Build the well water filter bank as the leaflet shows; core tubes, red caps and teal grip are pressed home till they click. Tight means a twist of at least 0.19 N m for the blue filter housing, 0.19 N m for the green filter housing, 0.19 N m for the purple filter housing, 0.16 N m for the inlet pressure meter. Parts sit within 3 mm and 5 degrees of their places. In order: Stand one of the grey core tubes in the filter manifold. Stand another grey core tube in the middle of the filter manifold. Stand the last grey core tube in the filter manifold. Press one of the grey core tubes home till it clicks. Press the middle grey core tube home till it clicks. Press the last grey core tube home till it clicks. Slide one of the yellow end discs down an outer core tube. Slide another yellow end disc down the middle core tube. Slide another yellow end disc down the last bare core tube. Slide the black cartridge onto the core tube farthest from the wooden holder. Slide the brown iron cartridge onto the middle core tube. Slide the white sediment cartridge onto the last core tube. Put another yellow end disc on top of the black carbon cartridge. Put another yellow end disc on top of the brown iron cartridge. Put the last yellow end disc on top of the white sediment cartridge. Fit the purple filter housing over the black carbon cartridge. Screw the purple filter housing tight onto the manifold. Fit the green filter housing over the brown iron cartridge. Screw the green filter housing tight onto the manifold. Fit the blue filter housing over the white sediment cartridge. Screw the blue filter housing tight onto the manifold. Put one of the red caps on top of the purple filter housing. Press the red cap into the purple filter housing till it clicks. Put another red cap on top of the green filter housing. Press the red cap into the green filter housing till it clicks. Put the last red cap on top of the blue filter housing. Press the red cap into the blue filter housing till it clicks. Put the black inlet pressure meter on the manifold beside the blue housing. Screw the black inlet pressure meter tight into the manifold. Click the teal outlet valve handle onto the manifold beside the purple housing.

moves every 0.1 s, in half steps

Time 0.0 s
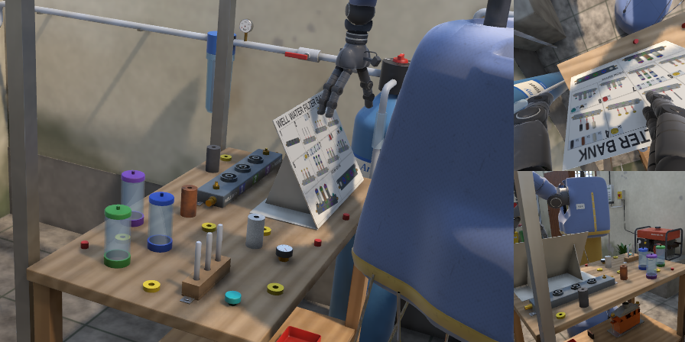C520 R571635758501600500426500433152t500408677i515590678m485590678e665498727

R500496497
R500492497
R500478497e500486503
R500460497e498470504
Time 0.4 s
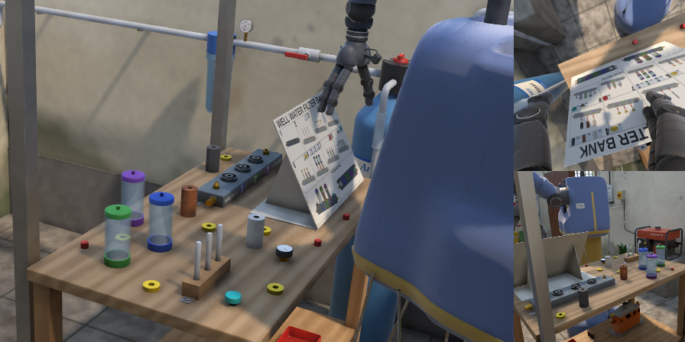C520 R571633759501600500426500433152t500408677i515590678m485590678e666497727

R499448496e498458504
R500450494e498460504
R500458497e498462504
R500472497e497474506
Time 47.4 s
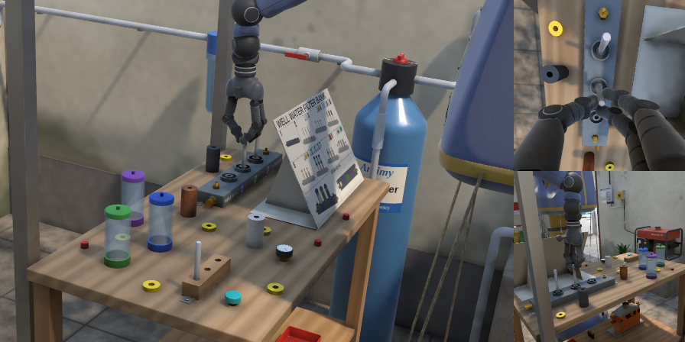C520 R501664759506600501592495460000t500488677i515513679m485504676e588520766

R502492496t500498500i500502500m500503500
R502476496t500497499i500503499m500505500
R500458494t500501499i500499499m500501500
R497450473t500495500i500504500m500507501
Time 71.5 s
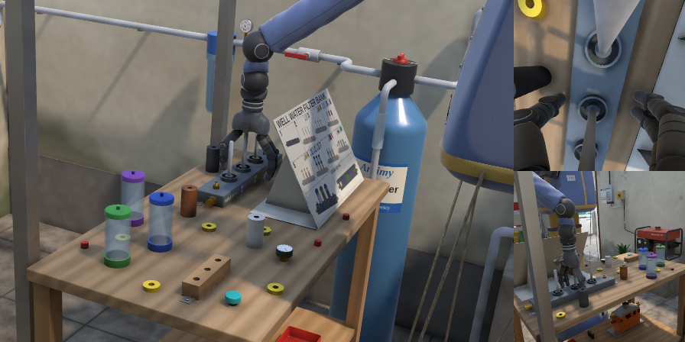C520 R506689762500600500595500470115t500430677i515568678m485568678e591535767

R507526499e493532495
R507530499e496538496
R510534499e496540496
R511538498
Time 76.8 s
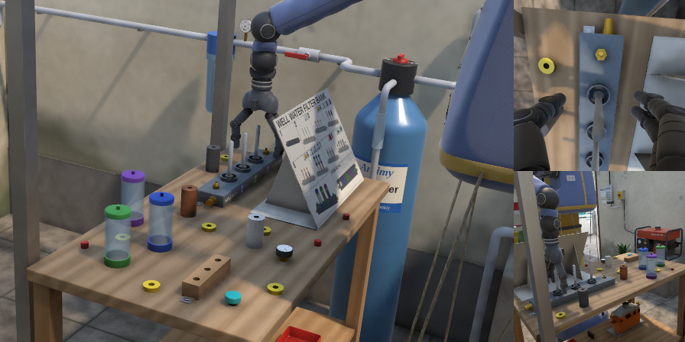C520 R512677781502600500591498460115t500430677i515568678m485568678e602532771

R500442497t500512500i500488500m500488500
R501448499i500488500m500488500
R505458509500504500500i500488500m500488500
R510474520500510500500t500504500i500488500m500488500
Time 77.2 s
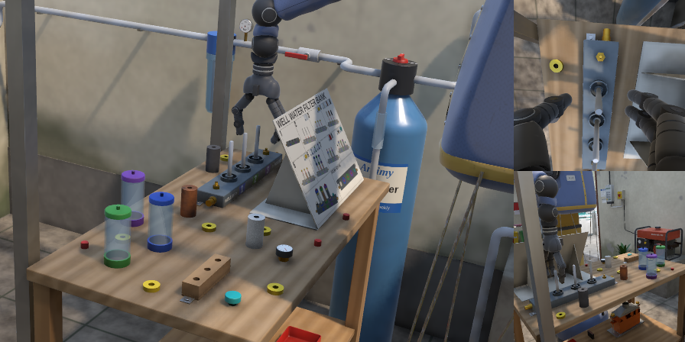C520 R512667782502600500591498459092t500441677i515556678m485556678e606527772

R515492532500516500500t500504500i500488497m500488497e503498500
R518506540500522500500t500505500i500488492m500488492
R519512545500526500500t500508500i500488486m500488486
R521514543500528500500t500509497i500488485m500488485
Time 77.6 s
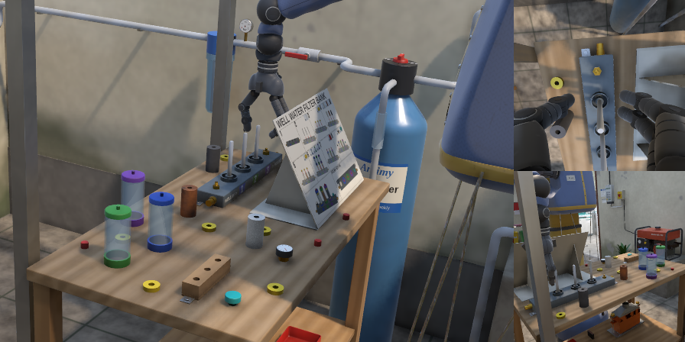C520 R516668791502600499584498445071t500447677i515540671m485540671e608527773

R521512543501530499500t500511491i500490490m500490490
R519512545501532499500t500512486i500497495m500497495
R515512543501534501500t500512484i500498498m500498498
R513516545501536501500t500510491i500499499m500499499
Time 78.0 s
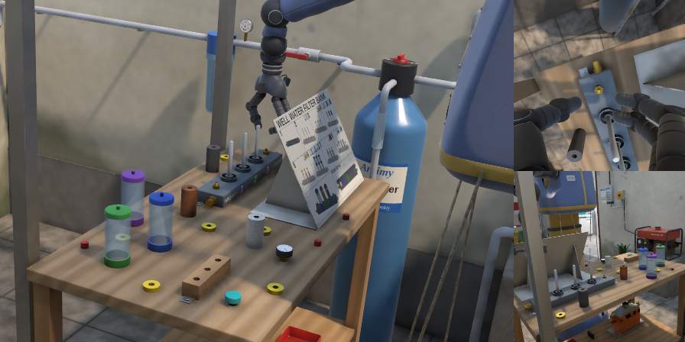C520 R519671801502600499569498427048t500462664i515532660m485532660e610531773

R511520544501536501500t500503502i500497499m500497499
R502520544501536501500t500494507i500499500m500499500
R492524539500538500500t500498501
R480524532501538499500t500502494
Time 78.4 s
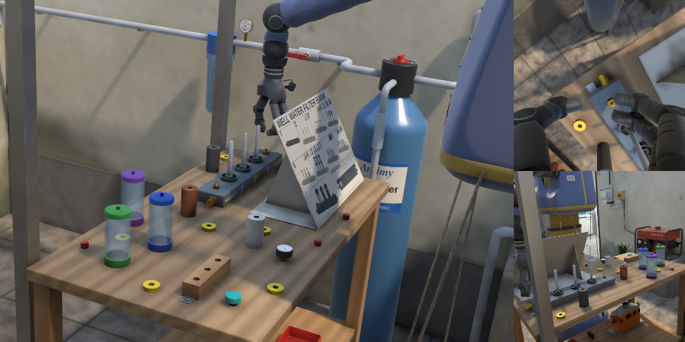C520 R520676811501600498546498411046t500462665i515530660m485530660e607537772

R469524517503536500500t500505493
R460522504501536501500t500500497
R456518494501536501500t500501499i500498499m500498499
R454516485501536501500t500502499i500500501m500500501e439530472
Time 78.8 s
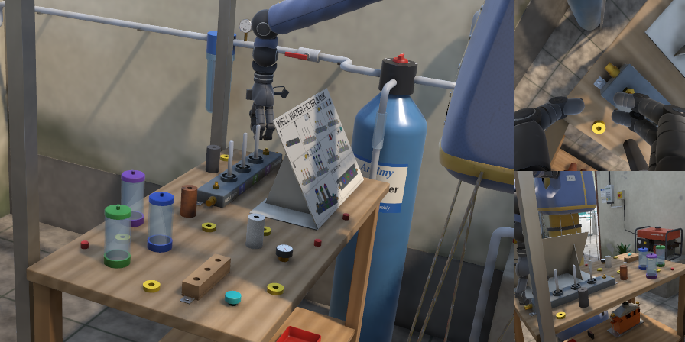C520 R512682813501600498521498402042t500465659i515530660m485530660e597544768

R454512482503536500500t500503499i500500501m500500501e442528469
R454510479503534500500t500502500i500501501m500501501
R454512477500532500500
R454512479500530500500
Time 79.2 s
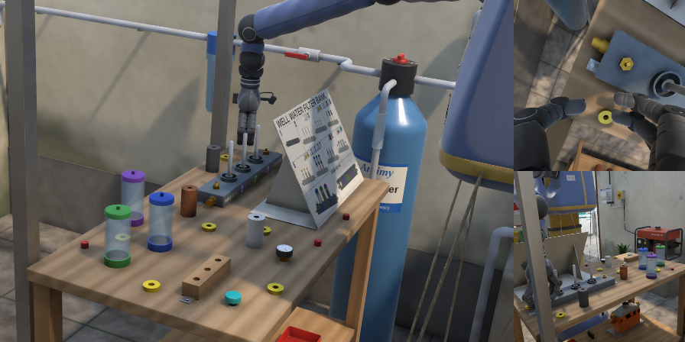C520 R502685810501600498495499400040t500468659i515530661m485530661e587549763

R454512479501528501500
R457512477501526501500
R461514481501520501500
R468518483500516500500
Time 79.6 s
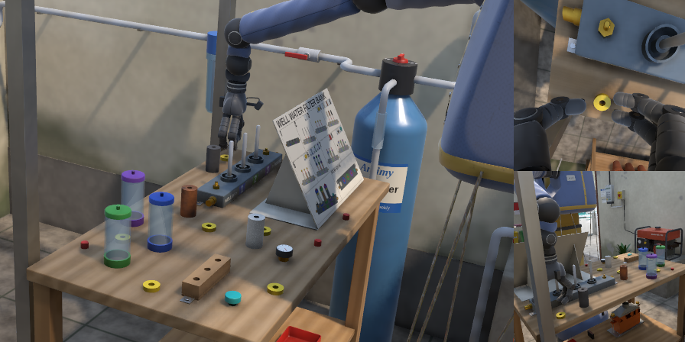C520 R492689806500600499476499403040t500468659i515530661m485530661e578554757

R484520488
R495516494
R503510497
R504504499
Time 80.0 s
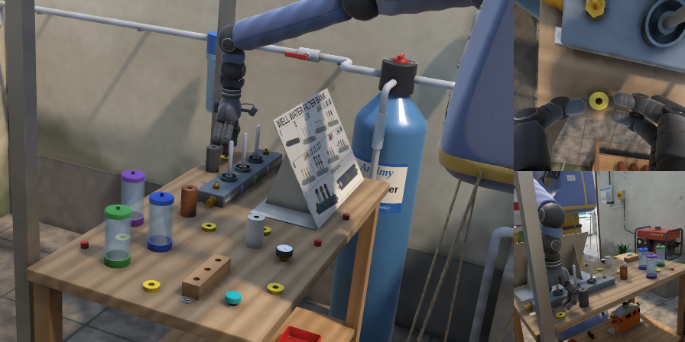C520 R489693805500600498473498404040t500468659i515530661m485530661e573558753

R503500497
hold
hold
hold
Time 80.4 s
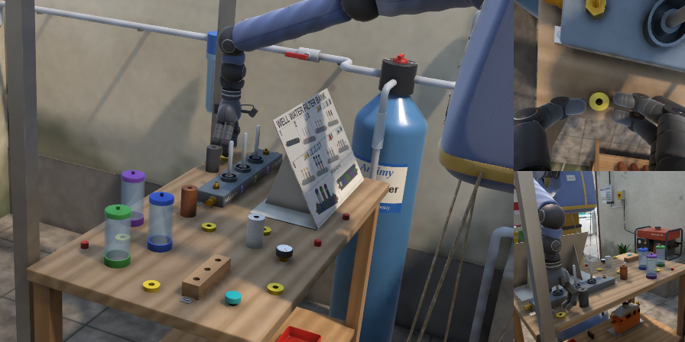C520 R489694805500600498473499404040t500468659i515531661m485530661e573559753

hold
hold
R504494496
R506494495
hold
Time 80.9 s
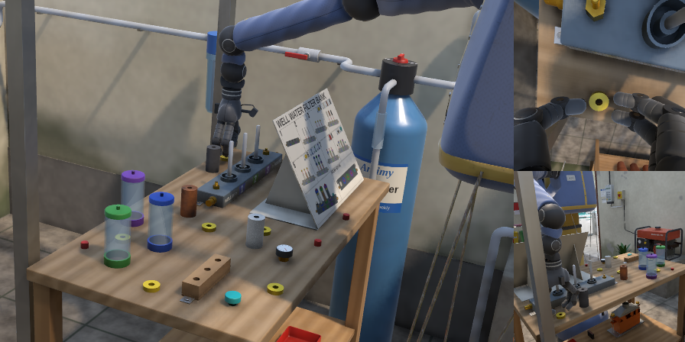C520 R490693805500600499473499404040t500468659i515531661m485530661e573558754

hold
hold
R500506497503502500500t500501499i500498499m500498499e485524487
R499516499t500503499i500497499m500497499
R500524497t500501499i500499499m500499499
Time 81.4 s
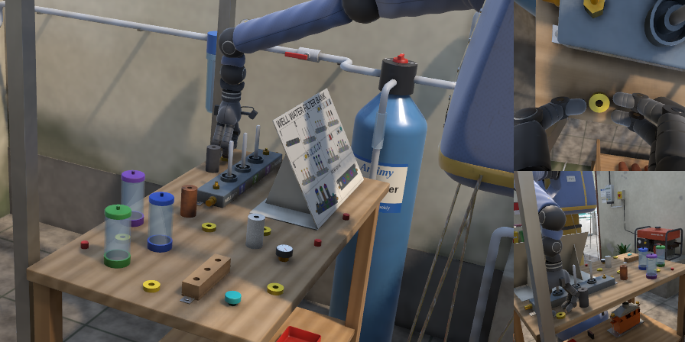C520 R489696805500600500472500404038t500469658i515529660m485529660e573561753

R500518497501500501500t500502499i500498499m500498499
R502514496t500504500i500495500m500495500
R503504497t500504501i500496501m500496501
Ri500496501m500496501
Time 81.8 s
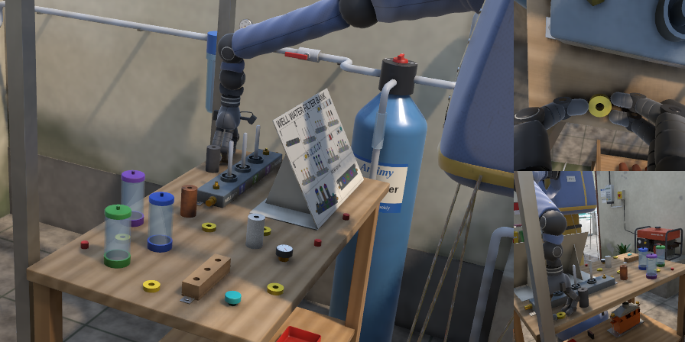C520 R489699806500600500472500404030t500473658i515525659m485525659e572563752

Rt500503501i500496501m500496501
Ri500495500m500495500
Rt500498500m500501500
Rt500499500i500500499m500499500
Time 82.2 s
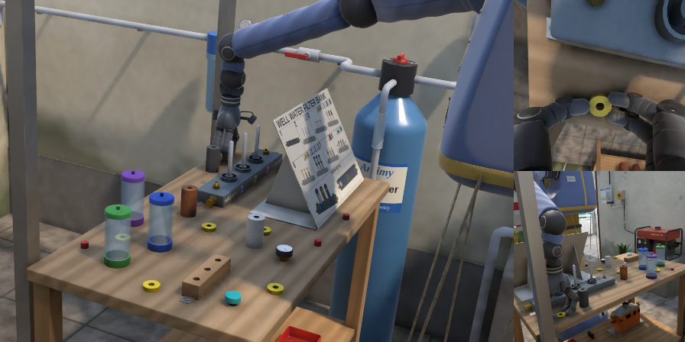C520 R489699806500600500472500404026t500474659i515522660m485523660e572563752

Rt500501499i500499499m500499499
Rt500504498i500498499m500497499
hold
R504496496t500504499
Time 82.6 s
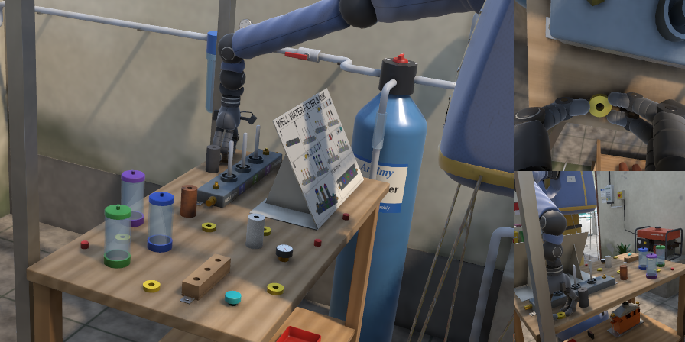C520 R489699806500600500472500404026t500474657i515522659m485523659e572563752

R504486496m500497500
R506472497
R516458499500492500500i500497499m500496499
R528450501500482500500
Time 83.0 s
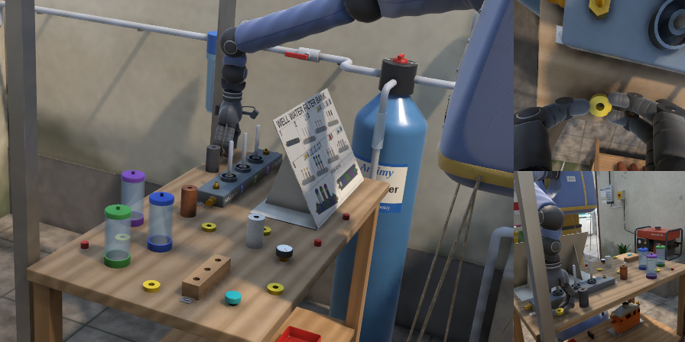C520 R491693806500600500476500403025t500475658i515522659m485523660e576559755

R542450505500476500500
R548454505500474500500
R551458508500472500500
R551462508500470500500
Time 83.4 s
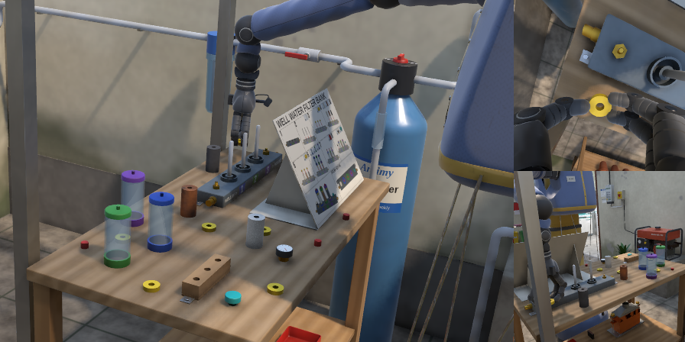C520 R500685808499600501496501400025t500475658i515522659m485523660e589550764

R552464510499470499500
R553462508499468499500
R552462507500466500500e536468522
R553464508500464500500
